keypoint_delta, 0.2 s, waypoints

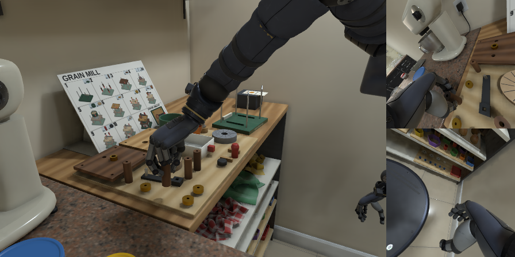R 780 820 1003, 24 93 -28, -61 37 70, 60, tips 15 9 125, 21 84 126, 4 85 125, -12 85 122, -28 87 109. L -67 317 577, -5 100 -2, 93 6 36, 13, tips 15 -34 124, 24 -61 125, 6 -63 125, -10 -42 56, -22 -41 51. Camera 1308, 0 35 94, 100 1 0

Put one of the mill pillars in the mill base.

R500501500498501504502497497t500500500i500499500m500499500r500500500l500500500 L499490501490500495514502505t502486496i499506498m499507497r500500500l501501500
